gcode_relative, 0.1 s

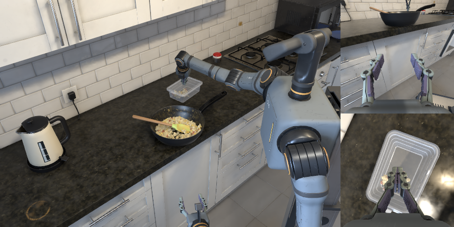R 463 -728 84, -1 -44 -90, -96 25 -12, 0. L 394 69 0, 24 -96 -15, -97 -24 0, 67. Camera 367 845 999, 10 -80 -59, -100 -9 -4

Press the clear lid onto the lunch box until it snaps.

T1 G91 G1 X-0.3 Y0.9 Z-0.6 A0.5 B0.3 C0.0 S0.2
T2 G91 G1 X0.3 Y-0.2 Z-0.2
